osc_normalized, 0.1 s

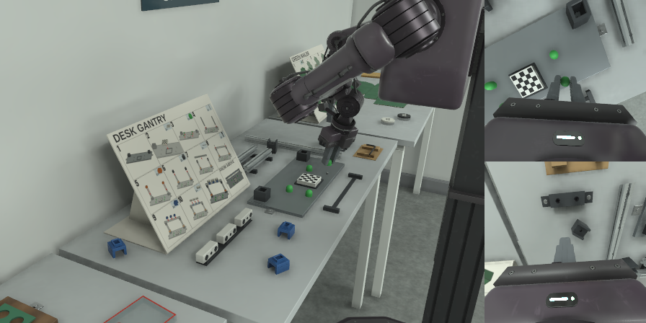R 401 -474 871, 0 0 -100, -1 100 0, 0. L 300 -157 841, 26 -15 -95, -50 -87 0, 19. Base. Camera -75 1174 1399, 42 -82 -39, -89 -46 2

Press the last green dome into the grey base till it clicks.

[0.000, 0.000, 0.000, 0.000, 0.000, 0.000, 1.00, 0.000, 0.000, -0.044, 0.000, 0.000, 0.000, 1.00, 0.000, 0.000, 0.000]
